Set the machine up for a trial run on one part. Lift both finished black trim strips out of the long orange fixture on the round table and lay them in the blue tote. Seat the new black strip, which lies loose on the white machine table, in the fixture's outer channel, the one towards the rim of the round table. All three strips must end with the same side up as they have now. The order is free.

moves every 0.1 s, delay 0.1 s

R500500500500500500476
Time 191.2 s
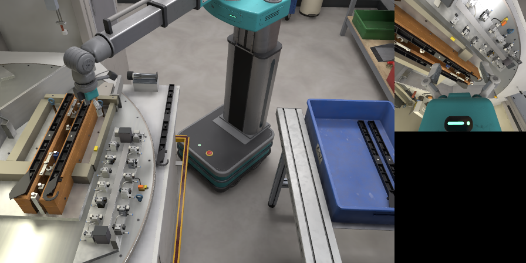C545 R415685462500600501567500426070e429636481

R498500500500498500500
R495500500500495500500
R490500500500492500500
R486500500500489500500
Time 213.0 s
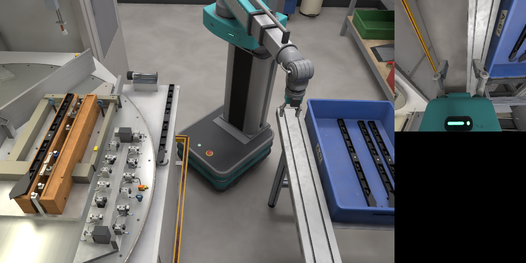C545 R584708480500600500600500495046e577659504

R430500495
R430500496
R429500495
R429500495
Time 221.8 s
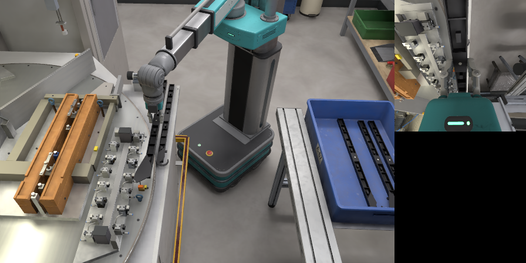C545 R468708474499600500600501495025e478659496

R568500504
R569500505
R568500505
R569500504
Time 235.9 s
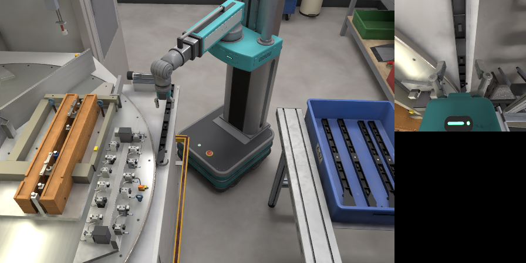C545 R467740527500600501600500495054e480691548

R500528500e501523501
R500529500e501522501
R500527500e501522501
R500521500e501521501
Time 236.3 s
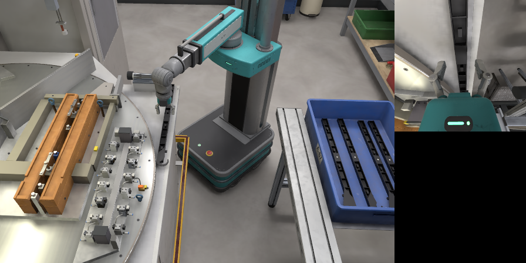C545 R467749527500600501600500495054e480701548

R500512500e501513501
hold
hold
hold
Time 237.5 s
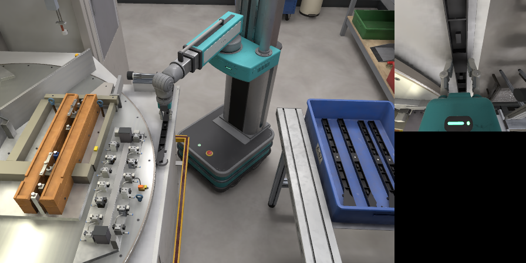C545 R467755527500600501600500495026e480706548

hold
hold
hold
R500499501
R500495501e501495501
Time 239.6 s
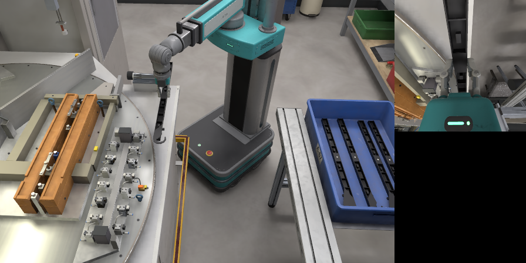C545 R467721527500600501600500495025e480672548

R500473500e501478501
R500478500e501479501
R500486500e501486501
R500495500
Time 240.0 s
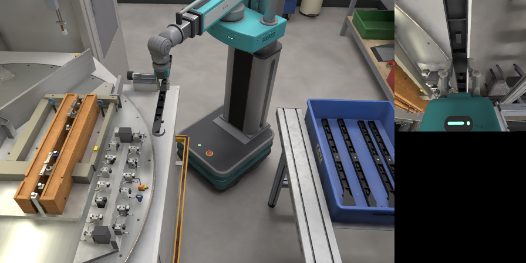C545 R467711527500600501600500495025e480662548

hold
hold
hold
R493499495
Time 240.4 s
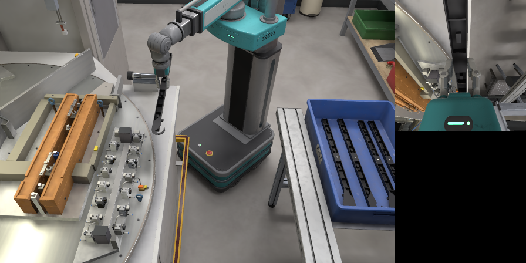C545 R467710527500600501600500495025e480661548

R484499488
R474500481
R467500476
R461500471
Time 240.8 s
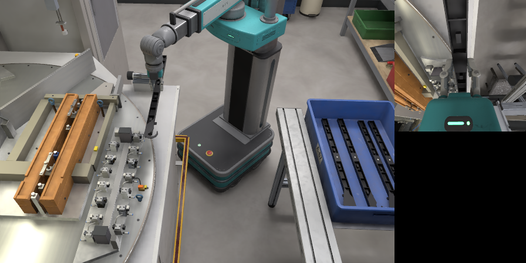C545 R459710521500600501600500495025e474661543

R458500468
R456500467
R455500467
R456500467
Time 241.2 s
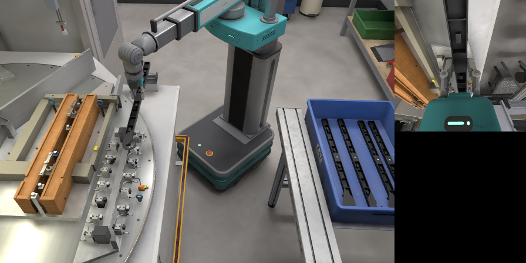C545 R438710506500600501600500495025e452661525

R457500467
R456500467
R456500467
R456500467499500501500
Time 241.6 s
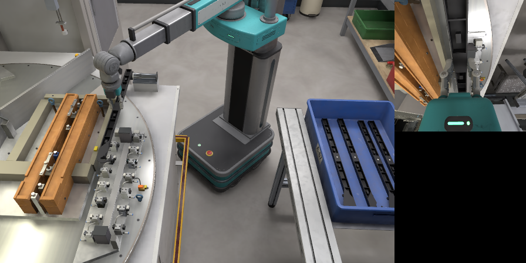C545 R419710491500600501600500495025e434661510

R456500467
R456500468
R456500468
R461500470
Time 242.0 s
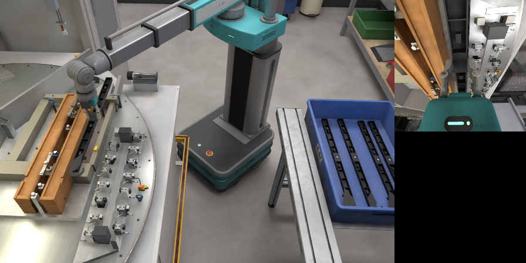C545 R400710477500600500600500495025e416661496

R466500473
R472500479
R478499484
R486499490
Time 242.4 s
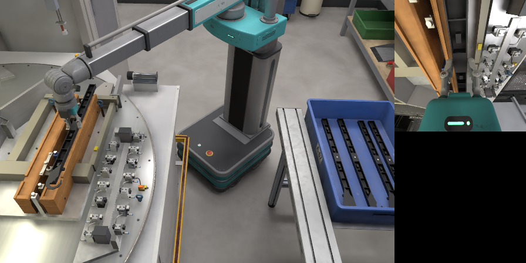C545 R388710468500600500600500495025e406661488

R492499494
R496500497
hold
hold
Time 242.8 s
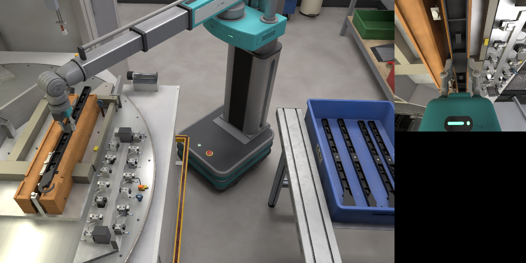C545 R385710466500600500600500495025e401661484

hold
R500502500
R500508500e499509500
R500515500e499516500
R500519500e499519500
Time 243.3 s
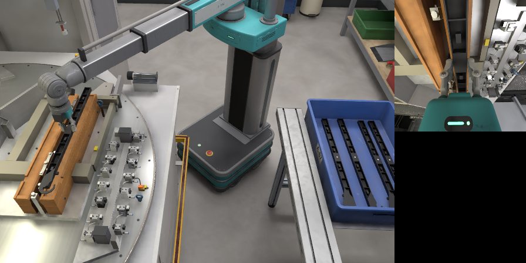C545 R385712466500600500600500495025e401662484

R500515500e499516500
R500507501e499508500
hold
hold
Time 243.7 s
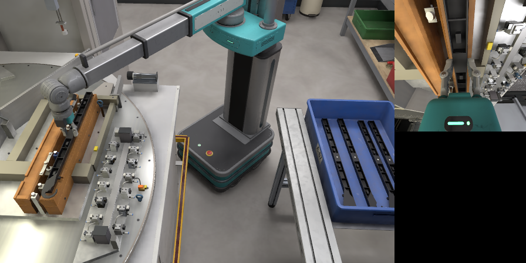C545 R385717466500600500600500495025e401668484

hold
hold
R500502500
R500506500e499507499
R500510500e500510499
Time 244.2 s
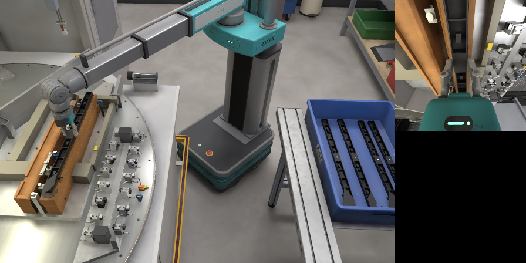C545 R385718466500600500600500495025e401669484

R500508500e500509499
hold
hold
hold
R500500500500500500521
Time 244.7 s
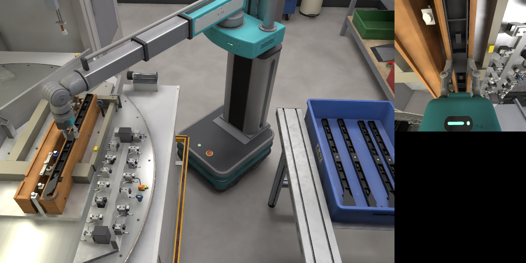C545 R385720466500600500600500495025e401672484

hold
hold
hold
hold
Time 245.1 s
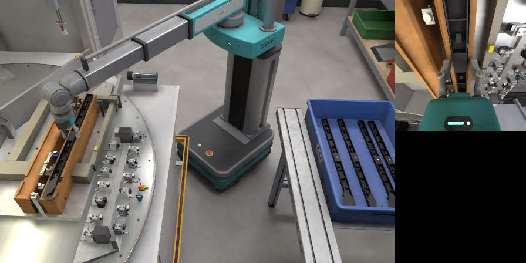C545 R385720466500600500600500495039e401672484

hold
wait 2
R500499500
R500494500e500494500
R500486500e500486500
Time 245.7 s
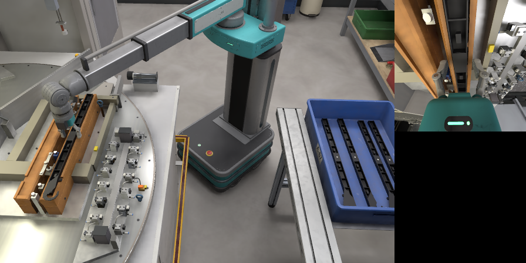C545 R385720466500600500600500495046e401671484

R500478500e500480500
R500472500e500478500
R500471500e500477500
R501470500e500478501
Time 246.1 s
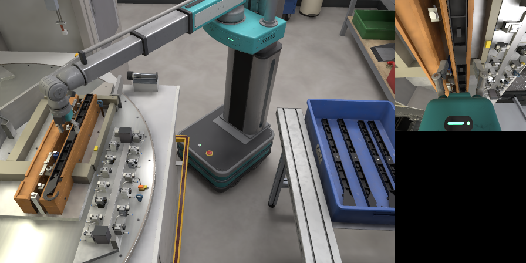C545 R385711466500600500600500495046e401661484

R501471500e500478501
R500470500e500478500
R500471500e499478500
R500472500e500478501
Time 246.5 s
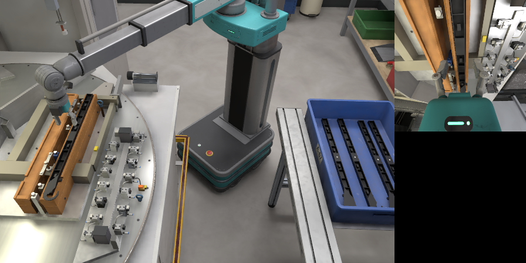C545 R385701466500600500600500495046e401651484

R500476501e500478501
R500483501e500484501
hold
hold
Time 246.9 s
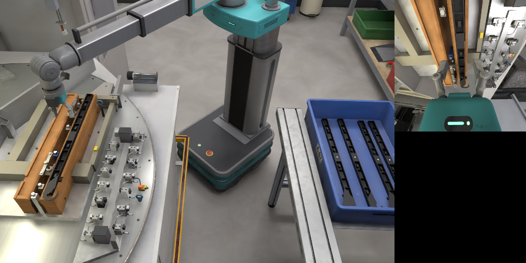C545 R385693466500600500600500495046e401645484

hold
R500500500
hold
hold
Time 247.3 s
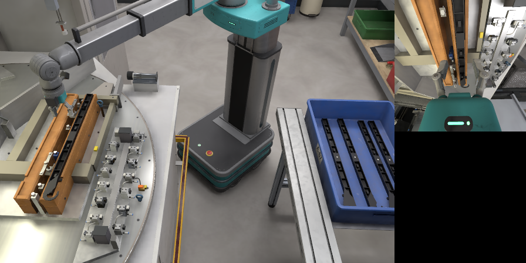C545 R385694466500600500600500495046e401645484

hold
hold
hold
hold
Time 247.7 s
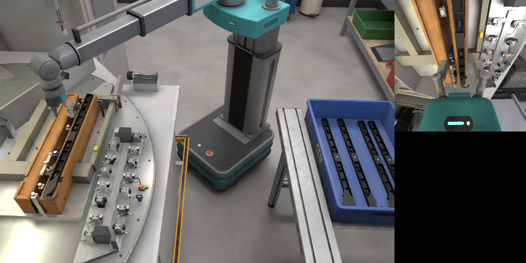C545 R385694466500600500600500495046e401645484

hold
hold
hold
hold
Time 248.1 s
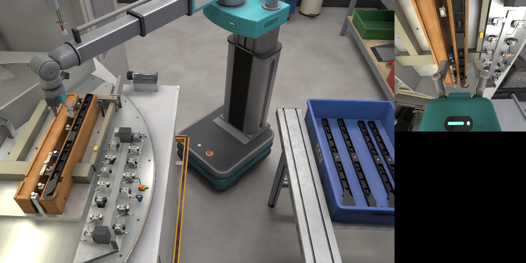C545 R385694466500600500600500495046e401645484

done
